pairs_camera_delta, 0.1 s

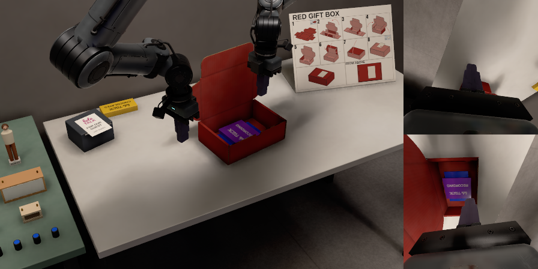R 188 -136 1604, -1 83 56, 70 41 -58, 0. L -52 5 1414, 4 79 61, -70 -41 58, 0. Base. Camera 1045, -1 -81 -59

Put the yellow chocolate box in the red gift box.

R: position x=+0 y=+1 z=-1 | L: position x=+0 y=+0 z=-1 | base forward=+13 left=+55 turn_left=+4.7
